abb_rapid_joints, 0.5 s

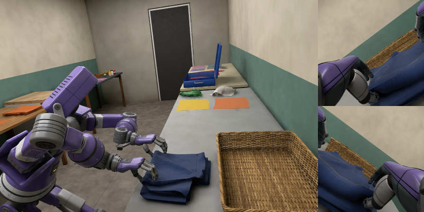R joints 164 24 -144 133 -164 77 -44, 573 -93 68, 59 0 -81, 81 1 59, 40, tips 15 19 125, 21 74 126, 4 75 125, -13 75 122. L joints 105 48 -78 134 4 -87 82, 571 109 68, 59 1 -81, -81 0 -59, 42, tips 15 -18 125, 21 -75 125, 4 -75 125, -12 -76 122. Torso joints 251. Base. Camera 843 -858 608, -24 93 -28, 97 21 -12
T_ROB_R: MoveAbsJ [163.9,24.3,-144.0,132.8,-163.6,77.1,-43.7], vmax, fine, tool0;
T_ROB_R: g_MoveTo 40.3;
T_ROB_R: Set_thumb [14.9,19.2,124.7];
T_ROB_R: Set_index [21.2,74.5,125.7];
T_ROB_R: Set_middle [4.0,74.6,125.4];
T_ROB_R: Set_ring [-12.6,75.0,121.8];
T_ROB_L: MoveAbsJ [105.2,47.7,-78.4,134.0,3.6,-86.7,81.9], vmax, fine, tool0;
T_ROB_L: g_MoveTo 41.8;
T_ROB_L: Set_thumb [14.7,-18.3,124.5];
T_ROB_L: Set_index [21.1,-75.1,125.5];
T_ROB_L: Set_middle [3.8,-75.1,125.1];
T_ROB_L: Set_ring [-12.5,-75.8,121.5];
Set_torso [250.8];
Set_base [0.0,0.0,0.0];

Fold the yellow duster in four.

T_ROB_R: MoveAbsJ [161.7,28.3,-140.3,133.6,-163.7,78.0,-48.3], vmax, fine, tool0;
T_ROB_R: g_MoveTo 52.5;
T_ROB_R: Set_thumb [14.9,14.3,124.7];
T_ROB_R: Set_index [21.2,79.4,125.7];
T_ROB_R: Set_middle [4.0,79.7,125.4];
T_ROB_R: Set_ring [-12.6,79.9,121.8];
T_ROB_L: MoveAbsJ [105.5,47.9,-77.9,134.7,4.9,-87.2,81.9], vmax, fine, tool0;
T_ROB_L: g_MoveTo 55.3;
T_ROB_L: Set_thumb [14.7,-11.9,124.6];
T_ROB_L: Set_index [21.2,-81.7,125.5];
T_ROB_L: Set_middle [3.7,-81.0,125.2];
T_ROB_L: Set_ring [-12.5,-81.4,121.6];
Set_torso [251.9];
Set_base [0.0,0.2,0.0];
